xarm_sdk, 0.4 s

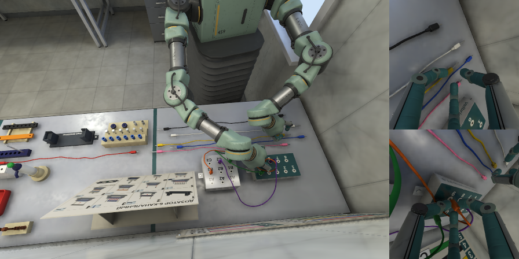R 658 -29 74, 12 60 -79, 13 78 61, 17, tips 0 -15 144, 16 9 145, -15 8 145. L 546 129 54, 10 70 -71, 10 70 70, 28, tips 0 22 147, 19 -11 147, -19 -11 147. Base. Camera 784 -354 777, -44 12 -89, 27 96 0
right.set_servo_cartesian([657.7, -29.1, 74.1, 142.3, 0.9, 169.9])
right.set_gripper_position(105)
right.move_thumb(0.0, -14.9, 144.2)
right.move_index(16.1, 8.5, 145.1)
right.move_middle(-15.1, 8.0, 144.7)
left.set_servo_cartesian([546.1, 129.0, 53.9, 135.3, 0.1, 172.0])
left.set_gripper_position(167)
left.move_thumb(0.0, 22.0, 147.0)
left.move_index(19.0, -11.2, 147.0)
left.move_middle(-18.8, -11.0, 146.9)
base.move(0.0, 0.0, 0.0)

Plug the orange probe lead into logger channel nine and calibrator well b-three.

right.set_servo_cartesian([656.6, -31.9, 89.5, 142.4, 0.0, 169.9])
right.set_gripper_position(68)
right.move_thumb(0.0, -13.5, 146.2)
right.move_index(12.4, 7.5, 146.3)
right.move_middle(-12.7, 7.4, 146.3)
left.set_servo_cartesian([546.3, 129.0, 53.7, 135.3, 0.1, 172.0])
left.set_gripper_position(168)
left.move_thumb(0.0, 21.8, 147.1)
left.move_index(19.6, -12.0, 146.9)
left.move_middle(-18.7, -10.9, 147.0)
base.move(-0.1, 0.0, 0.0)
